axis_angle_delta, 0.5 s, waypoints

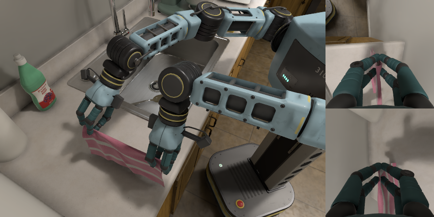R 753 -50 304, 61 27 -74, -55 -54 -64, 0, tips 19 -2 130, 19 9 130, -19 8 133, -19 -8 133. L 595 113 297, 26 27 -93, 65 66 38, 0, tips 18 5 132, 19 -6 133, -19 -12 132, -19 4 132. Camera 652 325 775, -18 -61 -77, -96 29 0

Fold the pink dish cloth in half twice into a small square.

right position: 1.4 1.3 -0.2; rotation: 0.62 -0.79 0.00 5.1; thumb: 0.0 0.7 -0.3; index: 0.0 -1.3 -0.6; middle: 0.0 -2.1 -1.0; ring: 0.0 2.1 -1.0
left position: 1.4 1.4 -0.1; rotation: 0.51 -0.86 -0.01 0.3; thumb: 0.0 -1.3 -0.6; index: 0.0 2.1 -1.1; middle: 0.0 1.9 -0.8; ring: 0.0 -1.8 -1.0
